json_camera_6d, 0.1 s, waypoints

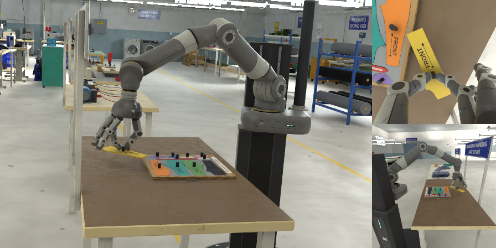R -237 76 1895, -13 98 15, -88 -5 -47, 9, tips 0 -18 176, 30 101 174, 0 15 178, -30 100 174. Base. Camera 524, 6 -98 -19
{"arm": {"position": [-0.237, 0.076, 1.895], "rotation": [0.453, 0.190, -0.871, -0.882, -0.047, -0.469], "gripper": 0.009, "thumb": [0.000, -0.018, 0.176], "index": [0.030, 0.101, 0.174], "middle": [0.000, 0.015, 0.178], "ring": [-0.030, 0.100, 0.174]}, "base": [0.000, 0.000, 0.000]}

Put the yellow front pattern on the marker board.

{"arm": {"position": [-0.165, 0.081, 1.895], "rotation": [0.831, 0.152, -0.534, -0.547, 0.054, -0.835], "gripper": 0.000, "thumb": [0.000, -0.011, 0.173], "index": [0.030, 0.095, 0.176], "middle": [0.000, 0.005, 0.174], "ring": [-0.030, 0.095, 0.176]}, "base": [0.000, 0.000, 0.000]}
